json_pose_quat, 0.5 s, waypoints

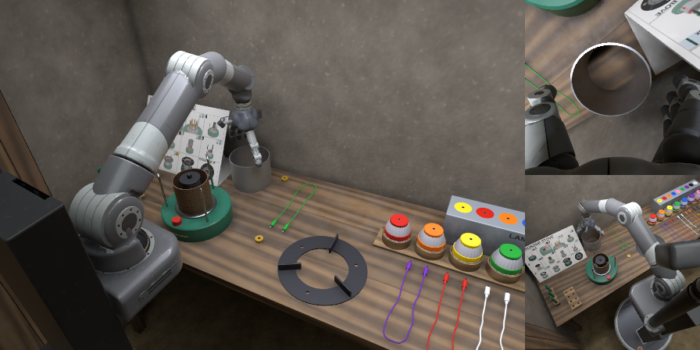R 744 168 948, 0 0 -100, 55 83 0, 152, tips 0 -107 167, 30 105 169, 0 105 169, -30 105 169. Base. Camera -260 -678 1764, 64 50 -58, 57 -82 -8
{"arm": {"position": [0.744, 0.168, 0.948], "rotation": [0.001, 0.289, 0.957, 0.001], "gripper": 0.152, "thumb": [0.000, -0.107, 0.167], "index": [0.030, 0.105, 0.169], "middle": [0.000, 0.105, 0.169], "ring": [-0.030, 0.105, 0.169]}, "base": [0.000, 0.000, 0.000]}

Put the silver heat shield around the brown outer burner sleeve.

{"arm": {"position": [0.743, 0.167, 0.928], "thumb": [0.000, -0.096, 0.174], "index": [0.030, 0.094, 0.177], "middle": [0.000, 0.094, 0.177], "ring": [-0.030, 0.094, 0.177]}}
